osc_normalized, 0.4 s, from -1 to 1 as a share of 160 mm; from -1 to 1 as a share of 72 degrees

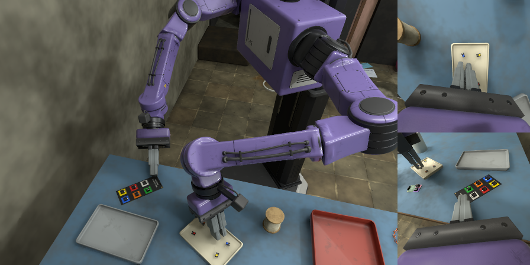R 570 263 19, 24 84 -48, 96 -27 0, 0. L 468 494 28, -9 33 -94, 97 26 0, 7. Camera 626 795 675, -24 -68 -69, -94 33 1

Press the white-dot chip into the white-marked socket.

[0.000, 0.000, 0.000, 0.000, 0.000, 0.000, 1.00, 0.123, -0.147, 0.050, 0.000, -0.001, -0.172, 1.00]
